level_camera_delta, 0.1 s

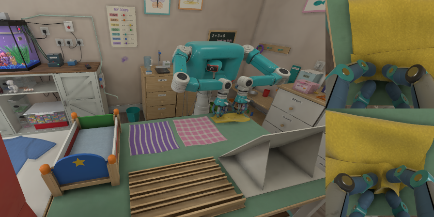R 397 533 860, 2 100 -9, -86 7 51, 18, tips 0 -13 123, 19 0 123, 0 19 123, -20 0 123. L 549 527 896, 3 99 -10, -51 -7 -85, 15, tips 0 13 123, 15 0 123, 0 -16 123, -19 0 123. Base. Camera 546, 1 50 87, 100 -3 0

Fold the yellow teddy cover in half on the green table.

R500501500500500500491t500505500i496500500m500495500r504500500 L499500500500500500491t500495500i495500500m500505500r504500500
